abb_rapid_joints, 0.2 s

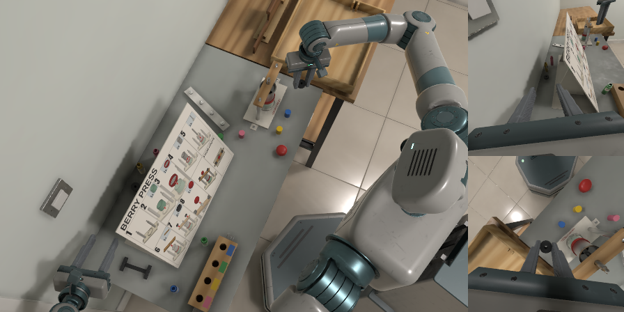R joints 56 52 -56 121 -105 105 -82, 507 -292 118, 0 0 -100, 61 79 0, 28. L joints 14 70 -5 86 -62 71 -65, 586 504 197, 43 -70 -57, -85 -53 0, 53. Torso joints 749. Base. Camera 176 431 1434, 23 -27 -93, -75 -66 0
T_ROB_R: MoveAbsJ [55.8,52.5,-56.0,120.7,-104.6,104.5,-82.1], vmax, fine, tool0;
T_ROB_R: g_MoveTo 28.4;
T_ROB_L: MoveAbsJ [14.3,70.2,-4.8,86.4,-61.7,71.2,-64.6], vmax, fine, tool0;
T_ROB_L: g_MoveTo 53.1;
Set_torso [749.4];
Set_base [0.0,0.0,0.0];

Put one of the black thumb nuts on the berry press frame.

T_ROB_R: MoveAbsJ [63.3,49.4,-58.2,114.8,-101.2,106.8,-115.5], vmax, fine, tool0;
T_ROB_R: g_MoveTo 0.0;
T_ROB_L: MoveAbsJ [14.1,70.2,-4.7,86.6,-61.6,71.1,-64.5], vmax, fine, tool0;
